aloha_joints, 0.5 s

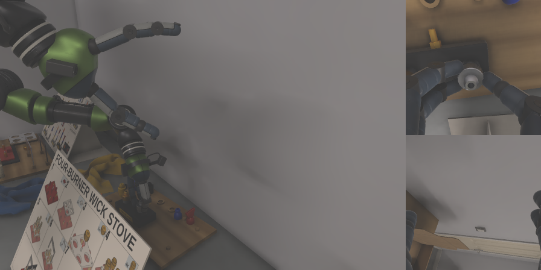R joints 5 13 127 0 -104 0, 651 -272 471, 97 -8 -24, 24 -2 97, 126, tips 0 -75 146, 12 74 147, -12 74 147. L joints -13 20 62 39 -62 110, 599 34 66, 2 -4 -100, 35 -94 4, 19, tips 0 17 145, 12 -20 146, -12 -18 146. Torso joints 826. Base. Camera 632 -698 562, 17 91 -37, 98 -19 0
[-0.225, 0.357, 1.081, 0.688, -1.085, 1.927, 0.15, 0.000, 0.017, 0.145, 0.012, -0.020, 0.146, -0.012, -0.018, 0.146, 0.089, 0.233, 2.224, -0.002, -1.822, -0.005, 1.00, 0.000, -0.075, 0.146, 0.012, 0.074, 0.147, -0.012, 0.074, 0.147, 0.826, 0.000, 0.000, 0.000]

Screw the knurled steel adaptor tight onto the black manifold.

[-0.211, 0.667, 0.559, 0.670, -1.555, 1.061, 0.03, 0.000, 0.006, 0.141, 0.012, -0.010, 0.143, -0.012, -0.010, 0.143, 0.089, 0.235, 2.221, -0.002, -1.821, -0.005, 1.00, 0.000, -0.075, 0.146, 0.012, 0.074, 0.147, -0.012, 0.074, 0.147, 0.826, 0.000, 0.000, 0.000]
